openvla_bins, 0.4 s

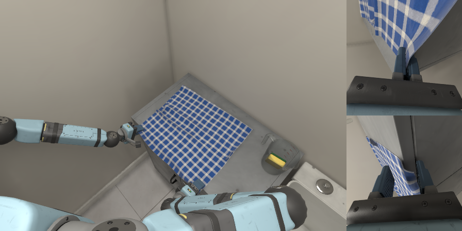R 105 311 898, 66 -23 71, -32 77 55, 44. L -173 70 1080, 66 -23 72, -32 77 54, 2. Camera 1839, -8 -54 -84

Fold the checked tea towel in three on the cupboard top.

127 136 139 128 128 128 118 128 128 128 128 128 128 1
